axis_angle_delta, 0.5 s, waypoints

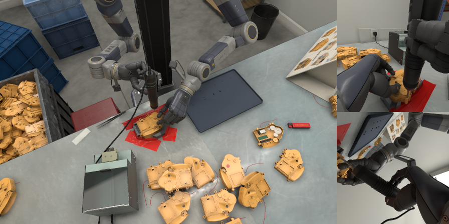R 449 -135 178, 95 28 12, -28 96 0, 32, tips 16 25 124, 23 71 125, 7 72 125, -10 43 56, -22 42 51. L 504 -131 55, 5 -75 -66, -91 24 -34, 13, tips 15 -27 124, 15 -67 125, 6 -43 74, -10 -41 67, -21 -39 60. Base. Camera 883 -178 738, -50 11 -86, 28 96 -4

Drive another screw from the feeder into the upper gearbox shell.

right position: 0.0 0.1 -0.3; rotation: 0.93 0.35 -0.12 0.3; gripper: 1.7; thumb: 0.5 3.6 -1.5; index: -0.1 -1.4 -0.4; middle: -0.1 -1.9 -0.7; ring: 0.0 0.0 0.1; little: 0.0 0.0 0.0
left position: 0.0 0.0 -0.3; rotation: 0.78 -0.25 0.58 0.9; gripper: 1.8; thumb: -0.5 0.6 0.1; index: 0.0 0.1 0.0; middle: 0.0 0.0 0.0; ring: -0.1 0.1 -0.1; little: 0.0 0.0 -0.1
base: 0.0 0.0 0.0
